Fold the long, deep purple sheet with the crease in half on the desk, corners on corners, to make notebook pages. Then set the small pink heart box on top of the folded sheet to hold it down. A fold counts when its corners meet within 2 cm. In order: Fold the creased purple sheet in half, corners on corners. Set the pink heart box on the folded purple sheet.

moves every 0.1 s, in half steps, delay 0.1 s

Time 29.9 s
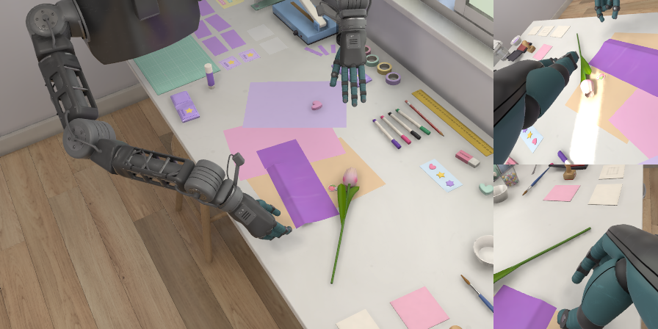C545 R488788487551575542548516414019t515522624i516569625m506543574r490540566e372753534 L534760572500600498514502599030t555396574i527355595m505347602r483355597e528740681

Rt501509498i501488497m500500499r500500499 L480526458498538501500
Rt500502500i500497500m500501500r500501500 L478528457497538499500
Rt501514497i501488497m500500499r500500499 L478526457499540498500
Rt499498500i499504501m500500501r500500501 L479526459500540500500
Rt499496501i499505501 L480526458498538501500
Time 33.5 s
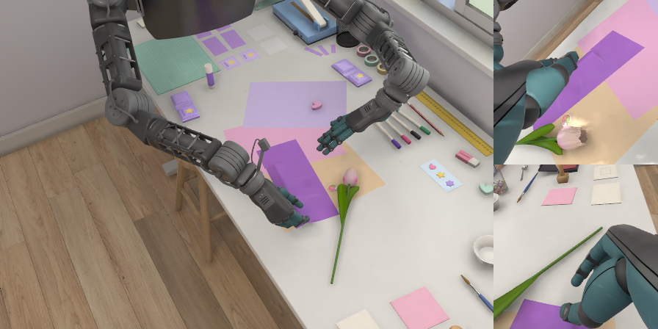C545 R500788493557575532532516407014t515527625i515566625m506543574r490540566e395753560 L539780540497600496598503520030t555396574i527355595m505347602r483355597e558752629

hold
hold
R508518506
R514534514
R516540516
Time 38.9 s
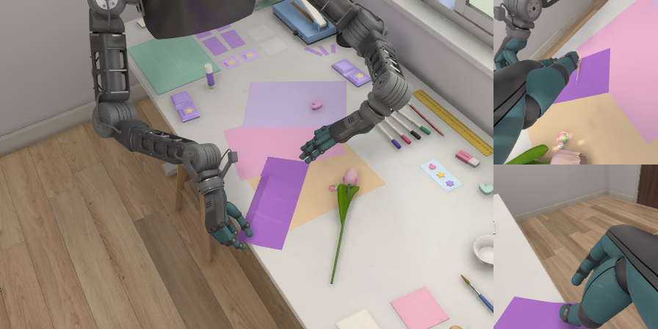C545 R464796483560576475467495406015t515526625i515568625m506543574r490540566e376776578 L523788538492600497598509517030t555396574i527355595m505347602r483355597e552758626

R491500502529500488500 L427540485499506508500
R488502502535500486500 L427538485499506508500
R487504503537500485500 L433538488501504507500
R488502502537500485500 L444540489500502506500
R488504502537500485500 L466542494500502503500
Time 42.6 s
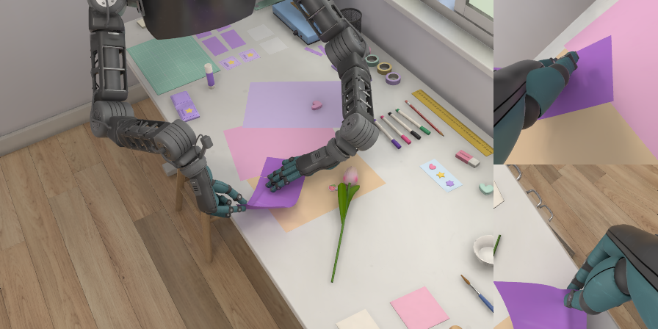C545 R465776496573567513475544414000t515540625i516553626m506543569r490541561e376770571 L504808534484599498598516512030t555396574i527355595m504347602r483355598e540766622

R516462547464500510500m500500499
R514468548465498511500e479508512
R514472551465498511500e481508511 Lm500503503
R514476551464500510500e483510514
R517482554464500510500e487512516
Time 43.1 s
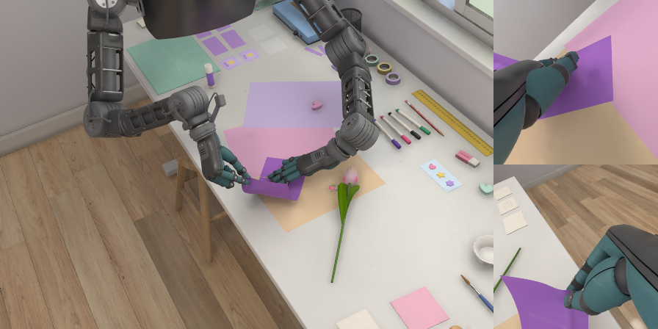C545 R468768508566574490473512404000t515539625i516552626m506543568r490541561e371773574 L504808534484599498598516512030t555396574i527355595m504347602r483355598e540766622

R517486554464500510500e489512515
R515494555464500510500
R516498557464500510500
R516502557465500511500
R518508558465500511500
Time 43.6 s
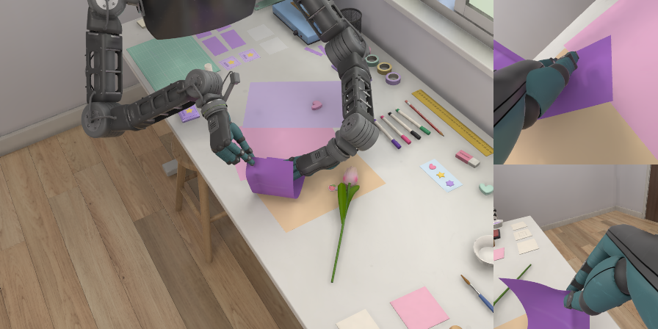C545 R472766521560573466473478406000t514539625i516552626m506543568r490541561e369777579 L504808534484599498598516512030t555396574i527355595m504347602r483355598e540766622

R517514561464500510500
R517522564464500510500e495514522
R519526563464500510500e495512519
R517532561466500510500 Lm501503503
R517542561472500507500
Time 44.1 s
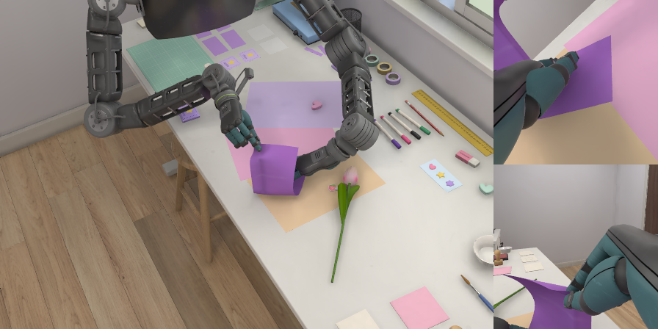C545 R476771536553563444477447418000t514539625i517552626m506543568r490541561e368780585 L504808534484599498598516512030t555396574i527355595m504347602r483355598e540766622

R516550557478500505500
R514548548483500504500
R511540535490500503500 L500498500
R507528520494500502500e502504506 L500490500
R505520512 L503484500
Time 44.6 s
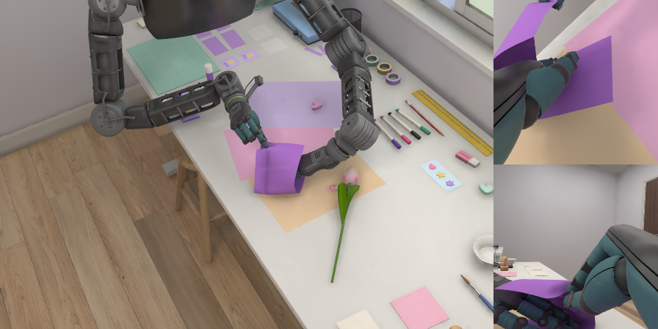C545 R479782547551557436479436426000t514539625i517552626m506543568r490541561e369784591 L504808534484599498598516512030t555396574i527355595m505348603r483355598e541766622

R501516507 L504484499500500500500m500501501
R502518509 L517488501m500498498
R502518509 L534494506
R505518509 L557496509m500498498
R504518507 L579496510
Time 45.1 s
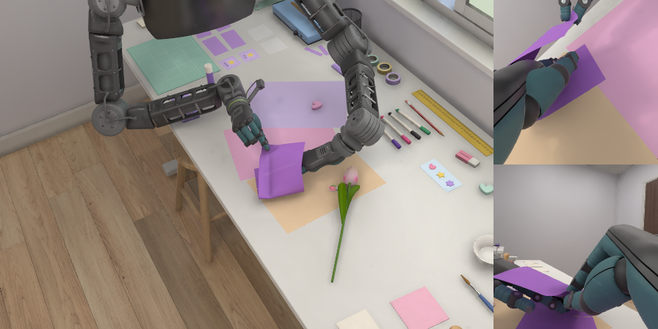C545 R480786549551557436479435427000t514539625i517552626m506543568r490541561e369785592 L510805535484599498598516512030t555396574i527355595m505347603r483355598e543764623

R504518507 L590496511
R502518509 L591494510
R502522509 L580476509499500498500
R501526507 L564448501495502497500
R504526507 L527434495493504498500e523474499
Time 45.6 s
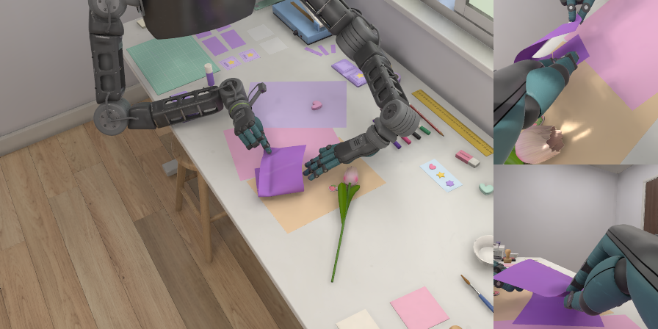C545 R480792551551557436479436426000t514539625i517552626m506543568r490541561e370786594 L531800537485599497598515512030t555396574i527355595m505347602r483355598e550759625

R502526506 L481440490493504498500e512486498
R501520504 L440464488494502500500e494504500
R498510504 L416488490497500503500e483516499
L421502493498500504500
L441504495
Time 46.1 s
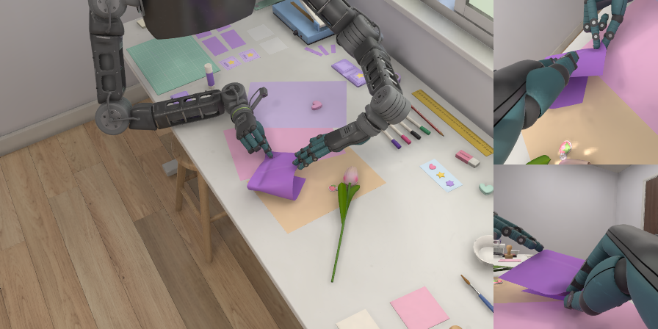C545 R481796553551557436479435427000t514539625i517552626m506543568r490541561e370787596 L518792534484598492598516509030t555396574i527355595m505347602r483355598e549760624

L466502497498500501500
L485502497
hold
L500500500
hold
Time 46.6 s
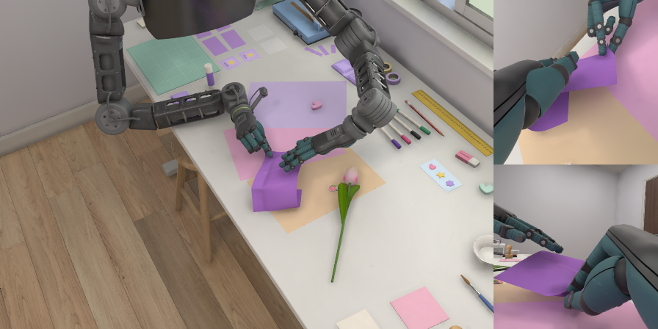C545 R481796553551557436479435426000t514539625i517552626m506543568r490541561e370787596 L514792534484598492598517509030t555396574i527355595m505347602r483355598e547761624

hold
hold
L511490507503492500500
L523478512506484498500
R500500500 L541468515508478494500
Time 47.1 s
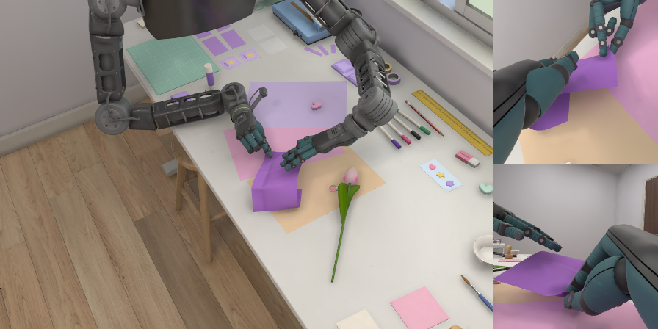C545 R481796553551557436479435426000t514539625i517552626m506543568r490541561e370787596 L516790535485599493598516515030t555396574i527355595m505347602r483355598e549761626

L556466511508478491500
L571472495508486485500
L579488479507494481500
L558524470506498482500
L525560474504500486500
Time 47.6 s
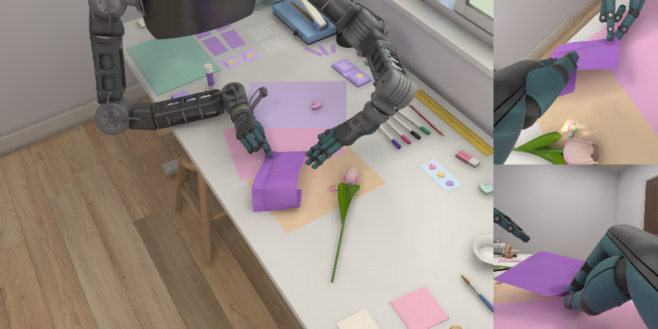C545 R481795552551557436479435427000t514539625i517552626m506543568r490541561e370787596 L533786533498600498596502526030t555396574i527355595m505347602r483355598e553754624

L493574482502500490500
L476568484
L459552482498500501500
L449536483496500508500
L443522485496500511500
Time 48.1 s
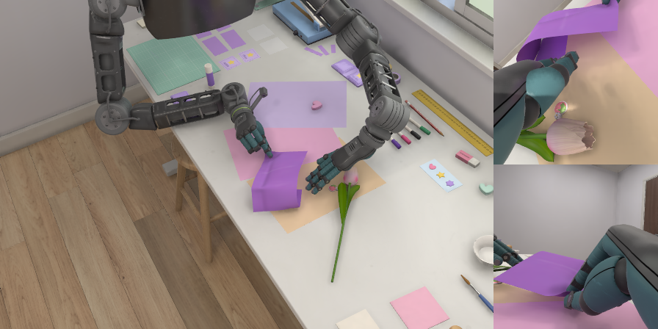C545 R481796552551557436479435427000t514539625i517552626m506543568r490541561e370787596 L526802528500600498597501526030t555396574i527355595m505347602r483355598e547758620

L447516487496500511500
L456514488498500510500
L467516491496500508500
L482518497
L493518501
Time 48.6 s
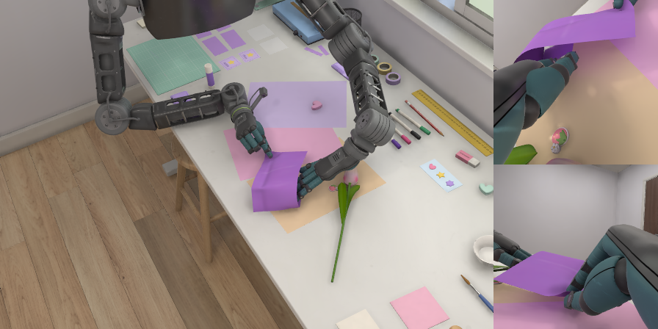C545 R481796552551557436479435426000t514539625i517552626m506543568r490541561e370787596 L516806526492600496596509526030t555396574i527355595m505347602r483355598e542761619

hold
hold
L500502500m499501502
Lm499502502
L500502500
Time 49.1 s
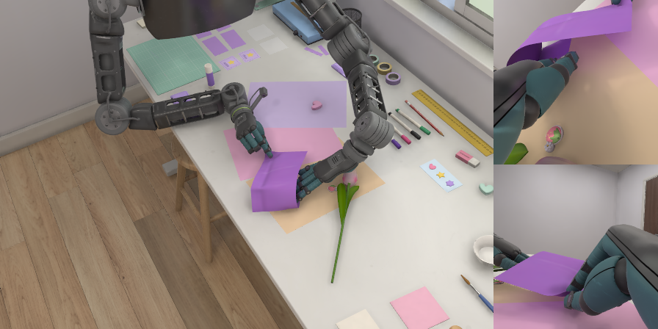C545 R481796553551557436479435426000t514539625i517552626m506543568r490541561e370787596 L516807526492600496596509526031t555396574i527355595m504345600r483355598e542762619

Lm500503503
L500502500502500499500
hold
L500508500m499503504
R499500496 L500512500m499504504
R495498478500496500500 Lm499505505
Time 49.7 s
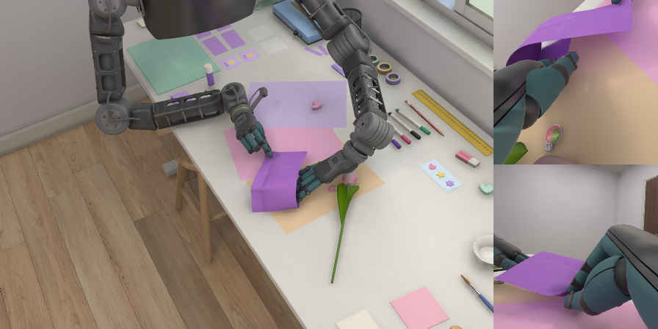C545 R481796552551557436479436426000t514539625i517552626m506543568r490541561e370787595 L516808525491600496596510526032t555396574i527355595m504344599r483355598e542762619

R489498459500494500500e478484471 Lm499506507
R486496449500492500500 Lm500506508
R488496448500492500500 Lm500507509
R489498452500492500500 Lm499508509
R488500455500492500500 Lm499508509
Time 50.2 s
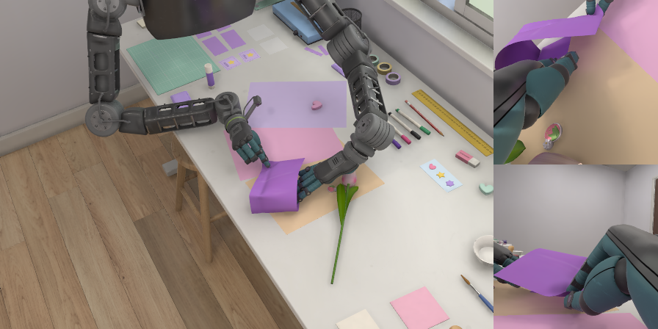C545 R478795540555557439484435425000t514539625i517552626m506543568r490541561e364782589 L516808525490599495596510526032t555396574i527355595m504344599r483355598e541762619

R488502458500494500500 Lm499509509
R489502459500496500500 Lm499509509
R489502462500496500500e485482482 Lm499509510
R489502462500496500500
R489502462500496500500 L503508503m500510510
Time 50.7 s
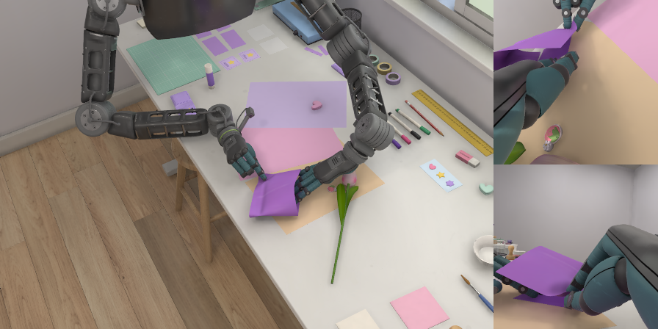C545 R475795530558557441487435425000t514539625i517552626m506543568r490541561e360778584 L515808525490599495596511526031t555396574i527355595m504345600r483355598e541762619

R490504469500496500500 Lm500510510
R494500484 Lm499510511
hold
Lm499510511
Lm500511511
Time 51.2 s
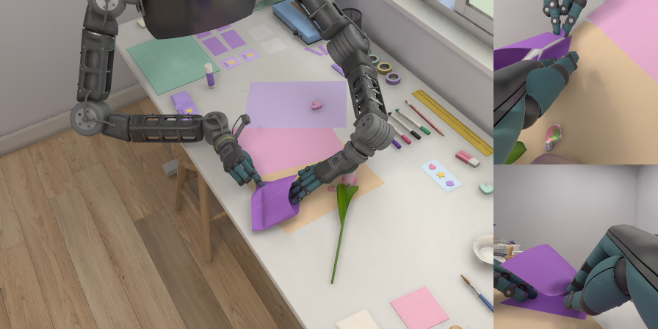C545 R474796526559557443489435425000t514539625i517552626m506543568r490541561e358777583 L516808525490599495596511526031t555396574i527355595m504345600r483355598e541762619

hold
hold
R497502497500496500500 Lm499511511
R494504490500492500500
R490506485500490500500 Lm500512511
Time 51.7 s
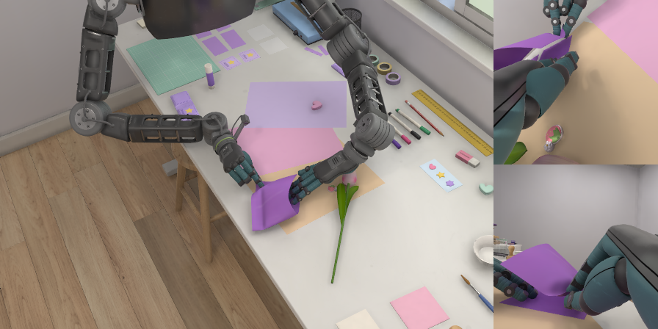C545 R474796525560557444490435424000t514539625i517552626m506543568r490541561e357776583 L515808525490599495596511526031t555396574i527355595m504346601r483355598e541762619

R491506489501492502500
R495508494501494502500
R499510498
R500510500
Lm500511511
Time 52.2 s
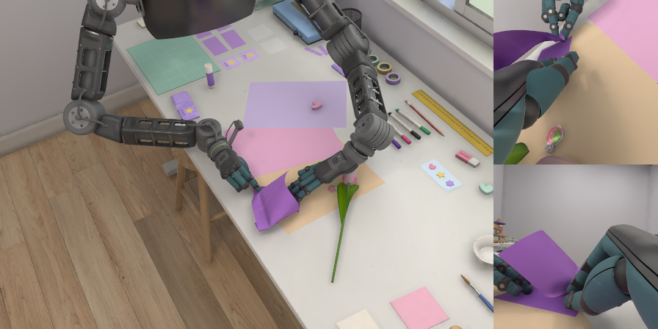C545 R472798523563557447494436424000t514539625i517552626m506543568r490541561e355775582 L515807525490599495596511526030t555396574i527355595m504347601r483355598e541762619

hold
hold
Lm500511512
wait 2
R502496506500502500500
R506488513500504500500 Lm499512511
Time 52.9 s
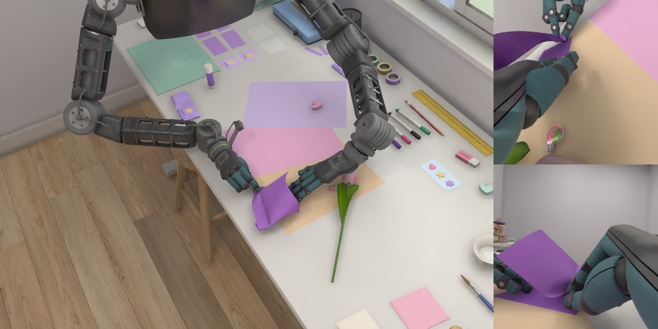C545 R472798523562557447494436424000t514539625i517552626m506543568r490541561e355775582 L516807525489599495596512526031t555396574i527355595m505346602r483355598e541762619

R508478522500504497500
R510474528e506502498
R508462519500502500500
R504444502
R497434481503500500500
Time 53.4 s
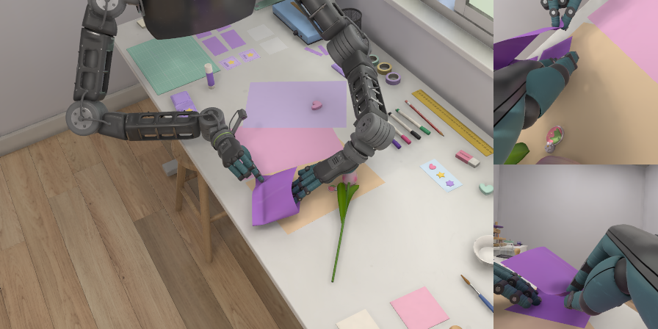C545 R474789527561557445492436424000t514539625i517552626m506543568r490541561e356775581 L515807525489599495596512526030t555396574i527355595m504347602r483355598e541762619

R494434468506498500500e494472471
R494436458507498499500e496468467
R494438453509500498500e497468466
R493446445514500498500 Lm500511511
R493454438523500499500
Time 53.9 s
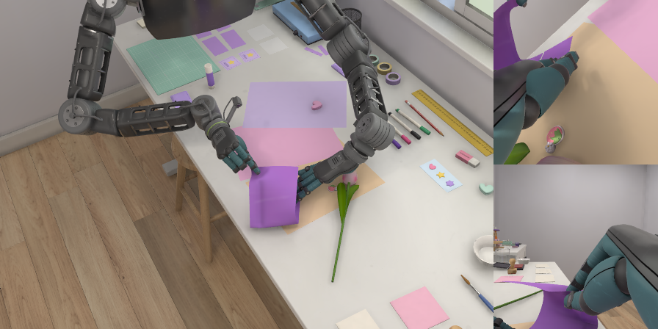C545 R473773516562561450492442419000t514539625i517552626m506543568r490541561e355767573 L515807525489599495596512526030t555396574i527355595m504347602r483355598e541762619

R492460434529500497500
R492466431530500496500
R493476433531500497500e507458465
R493484435534500497500e510458465
R493492438536500496500e511462470
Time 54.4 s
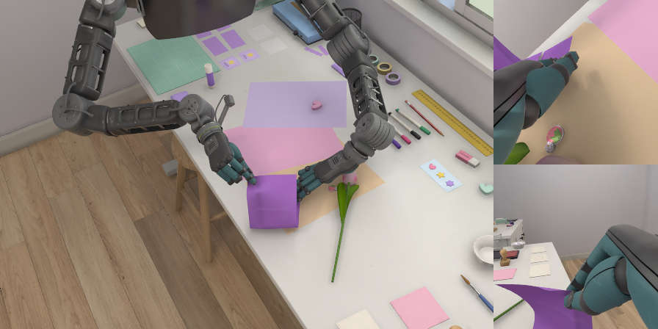C545 R471766499564570468490466406000t514539625i516552626m506543568r490541561e357757565 L515807525490599495596511526031t555396574i527355595m504346602r483355598e541762619

R494496443536500496500e515466474
R494498453530500498500
R496498464522500498500
R498500478513500497500
hold
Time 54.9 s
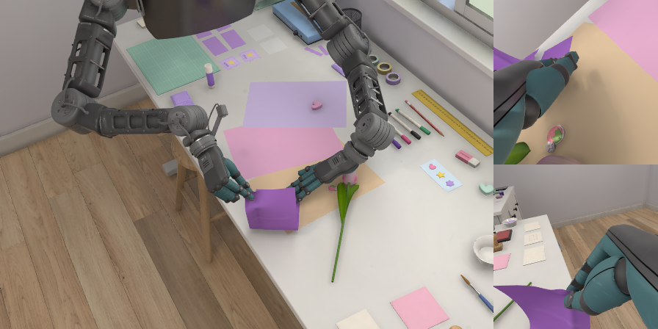C545 R470765488566574485490489401000t514539625i516552626m506543568r490541561e360751560 L515807525490599495596511526031t555396574i527355595m505346602r483355598e541762619

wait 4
R500502503
hold
R498502501
R498502501
Lm500512511
hold
R499504493506500500500
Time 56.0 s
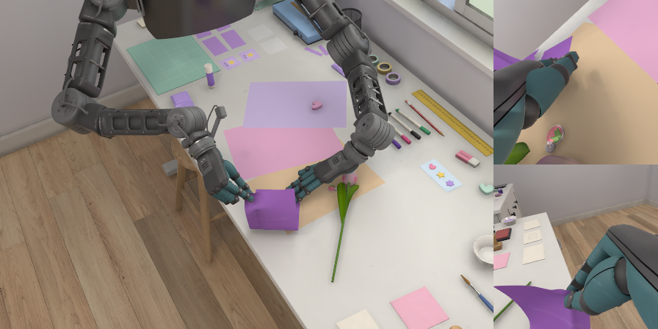C545 R470765488566574485490489401000t514539625i516552626m506543568r490541561e360751560 L515807525489599495596512526030t555396574i527355595m504347602r483355598e541762619

R496508480514502498500
R495512463524502498500
R492518450531502497500
R491520442536502496500 Lm500511512
R489524444539502496500
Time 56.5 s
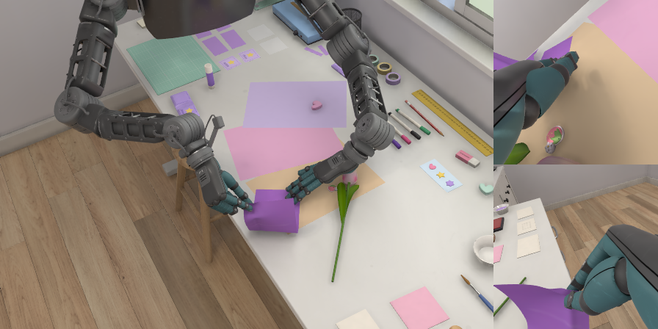C545 R468769480567574498488508401000t514539625i516552626m506543568r490541561e366748557 L515807525490599495596511526030t555396574i527355595m504347602r483355598e541762619

R491530445539500496500
R492536444539500496500
R492540447536502496500
R494540455533502496500 Lm499512511
R492538460527502495500
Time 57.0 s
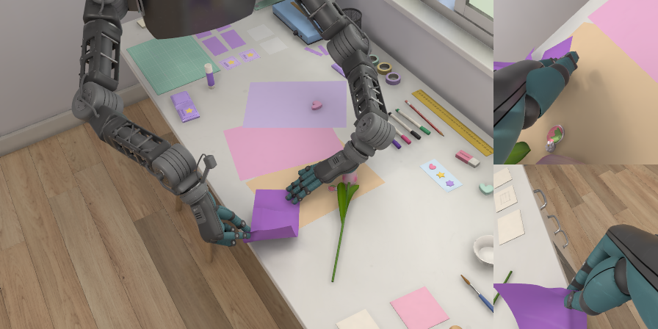C545 R467776467570568522489541409000t514539625i516552626m506543568r490541561e383741553 L516807525489599495596512526031t555396574i527355595m505347602r483355598e541762619

R493530464522502498500
R495524475516500500500
R499518493508500501500 Lm500511510
hold
R491510502
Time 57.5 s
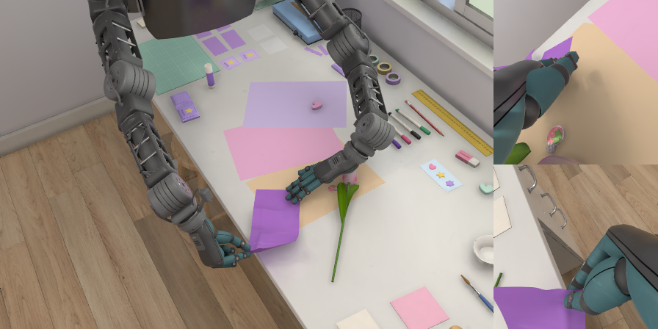C545 R467782462572562532491554416000t514539625i516552626m506543568r490541561e402728552 L516807525490599495596511526030t555396574i527355595m504347602r483355598e541762619

hold
hold
hold
Lm500510510
hold
L501504504503498495500
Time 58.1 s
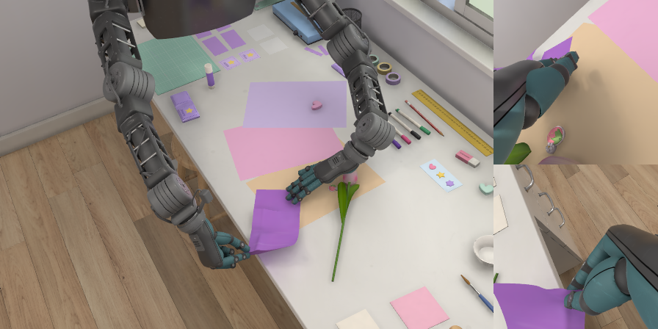C545 R466782462571562532490554416000t514539625i516552626m506543568r490541561e401729552 L516807525489599495596512526030t555396574i527355595m504347602r483355598e541762619

L498486507506494495500
L490468503506488495500
L475458489509488498500m500506506
L456458472510490502500m500497498
L436470452512492508500m500492492
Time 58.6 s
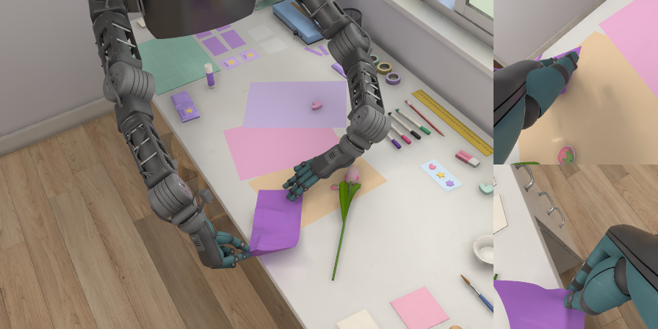C545 R466783462571562532490554417000t514539625i516552626m506543568r490541561e401729552 L511800524490599500594510534026t555396574i527355595m504355611r483355598e541760617

L427486441513492510500m500492492
L425500438513494510500m500495494
L433510444511496507500
L451524460507496505500m500499499
L472534476503498503500
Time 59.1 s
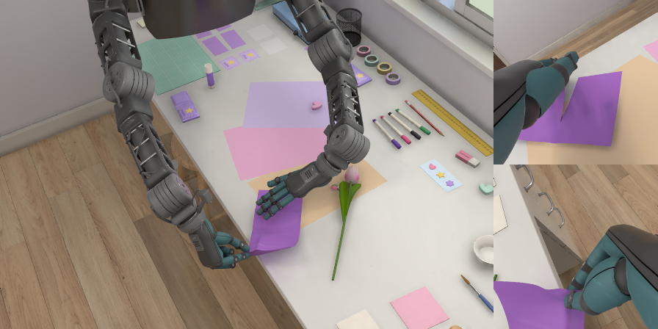C545 R466782462571563531490554416000t514539625i516552626m506543568r490541561e401729552 L493800510482598509591513540030t555396574i527355595m504347602r483355598e525752600

L489536491501498502500
L496528498
L500524500
L502520499
L500512500
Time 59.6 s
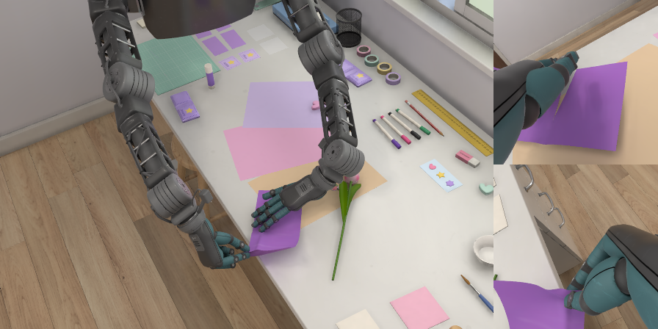C545 R466782462571563532490554416000t514539625i516552626m506543568r490541561e401729552 L492807509481598510590513541031t555396574i527355595m504346602r483355597e520750598

hold
Lr499501501
hold
hold
R500492500496502501500 Lm500502502r499502502
R502486509493502501500
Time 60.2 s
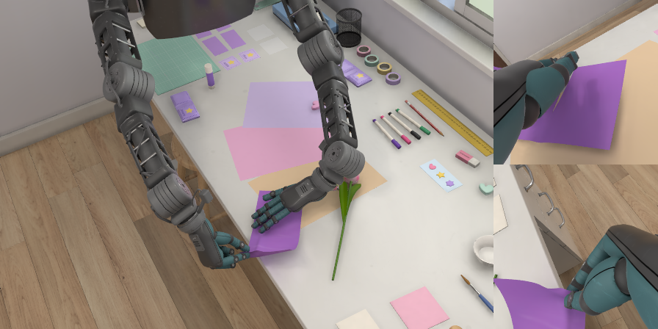C545 R466782462571563531490554416000t514539625i516552626m506543568r490541561e399730552 L492808509481598509590514540031t555396574i527355595m504346601r483354596e520751598

R500486516491502502500
R504480523486502502500e428540501 Lr499502502
R507470530478504502500e416534503
R506464539473504505500e416530508 Lm500502502r499502503
R507464546467502504500
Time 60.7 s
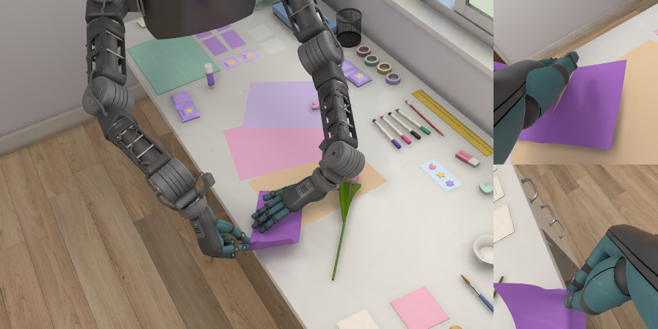C545 R467777466570568520485541410000t514539625i516552626m506543568r490541561e379741552 L492808508481598509590514540031t555396574i527355595m504346601r483355597e520751598

R510468549465500505500
R508476550465500505500
R510478549464500504500
R508482550464498504500
R510484552465498505500
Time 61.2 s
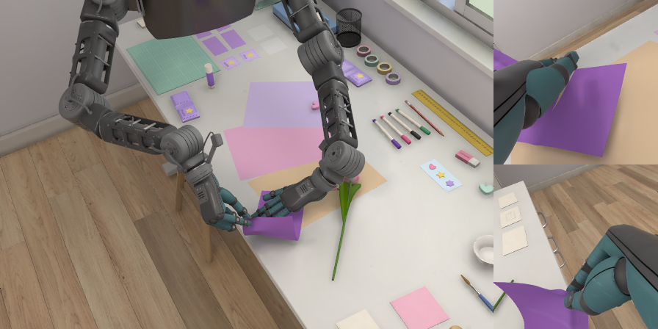C545 R468770478567574496483511402000t514539625i516552626m506543568r490541561e365746556 L492808508481598509590514540030t555396574i527355595m504347602r482355597e520751598

R510490552465500505500 Lm500501502
R510494552465500505500e476520515
R509500555465500505500e479520515
R508502553464500507500 Lr499503503
R509508555463500505500
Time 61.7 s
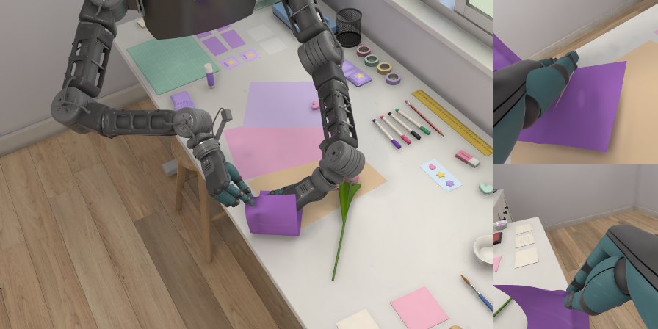C545 R470768490563573473484479404000t514539625i516552626m506543568r490541561e359752560 L492808508481598509590514540031t555396574i527355595m504346602r482355597e520751598

R511512556464500504500 Lm501502502
R508518556465500505500
R508518550468500506500
R508516540475500505500
R506512529484500503500e501512510 L503502503
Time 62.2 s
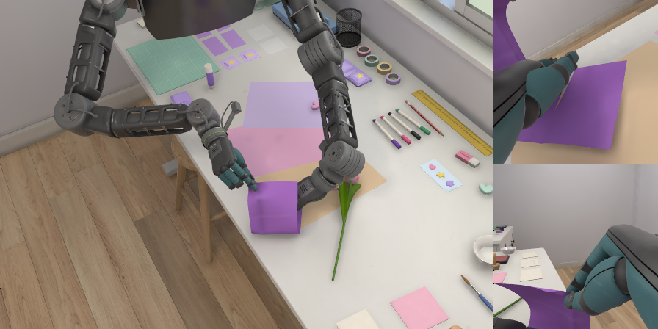C545 R472771503560565452486450414000t514539625i517552626m506543568r490541561e358761566 L492808508480598509590514540030t555396574i527355595m504347602r482355597e520751598

L506490508
R500502503497500500500 L515480511
L535484505m500500499r500501500
L549492493m500499498r501498498
L544504487
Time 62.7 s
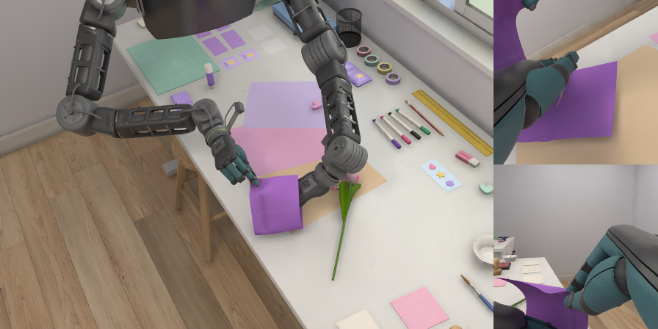C545 R473772506559562449486446417000t514539625i517552626m506543568r490541561e358761567 L497805510481598510590513541030t555396574i527355595m505348603r482358600e523749599

L528512487
L512518493
R501504504498500501500 L503518497
R503518519493500501500 L500512500
R507532536488500502500 Lm499500501
